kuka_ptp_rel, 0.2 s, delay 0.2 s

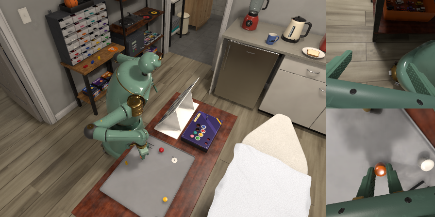R joints 114 138 -89 143 -125 110 -62, 242 -479 749, 0 -1 -100, -53 85 0, 23. L joints -63 28 31 129 109 -39 -79, 209 352 558, 49 -42 -77, -65 -76 0, 110. Torso joints 81. Base. Camera 403 -1207 1930, -4 71 -71, 100 8 3

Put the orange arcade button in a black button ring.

R: PTP_REL {A1 -1.00, A2 -0.21, A3 3.72, A4 -0.21, A5 1.94, A6 1.82, A7 -0.83}
R: GRIP(0.0)
